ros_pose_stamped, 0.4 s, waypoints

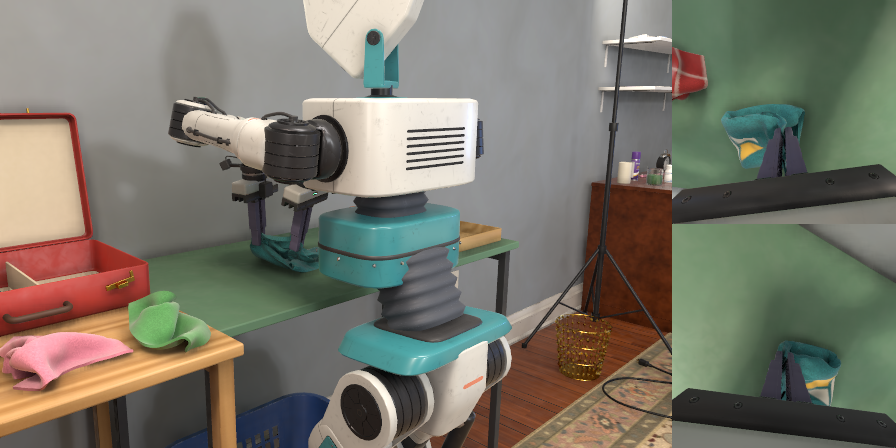R 516 -18 67, 7 -9 -99, 25 -96 11, 7. L 397 -50 69, 31 -2 -95, -24 97 -10, 7. Base. Camera -720 856 421, 72 -67 -20, -68 -73 0
right_pose: {position: {x: 0.5158, y: -0.0185, z: 0.0667}, orientation: {x: 0.990, y: 0.129, z: 0.030, w: 0.051}}
right_gripper: {position: 0.0074}
left_pose: {position: {x: 0.3968, y: -0.0496, z: 0.0690}, orientation: {x: -0.126, y: 0.980, z: -0.030, w: 0.152}}
left_gripper: {position: 0.0067}
base: {forward: 0.0000, left: 0.0000, turn_left: 0.000}

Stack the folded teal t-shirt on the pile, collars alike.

right_pose: {position: {x: 0.5161, y: -0.0159, z: 0.0582}, orientation: {x: 0.990, y: 0.129, z: 0.030, w: 0.051}}
right_gripper: {position: 0.0060}
left_pose: {position: {x: 0.3966, y: -0.0485, z: 0.0601}, orientation: {x: -0.117, y: 0.981, z: -0.035, w: 0.148}}
left_gripper: {position: 0.0077}
